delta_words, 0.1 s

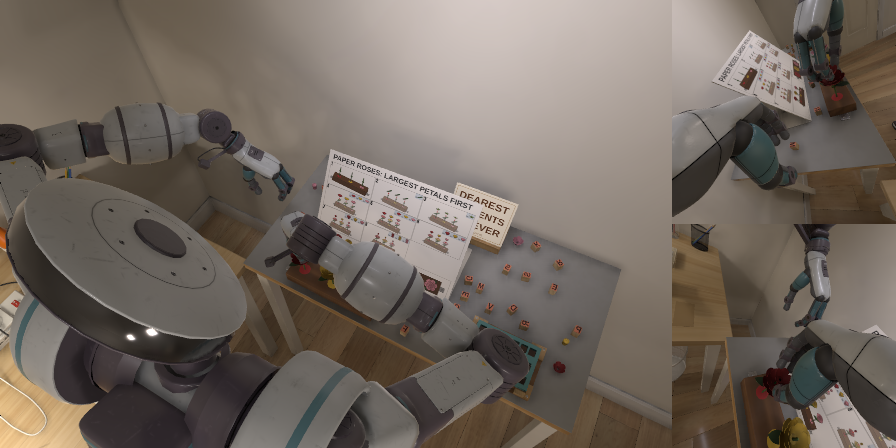R -174 1057 652, -1 100 3, -32 -3 95, 30, tips 22 33 153, 34 82 154, 9 85 154. L -270 1060 854, 0 100 0, -98 0 20, 50, tips 21 -23 153, 34 -94 154, 9 -93 155. Base. Camera 1200, -6 82 57, 100 8 0

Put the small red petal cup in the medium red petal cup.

R down 7 tipaway 0 close 1t500501501i500500500m500500500 L right 0 close 1t500501500m500500500 B500500500
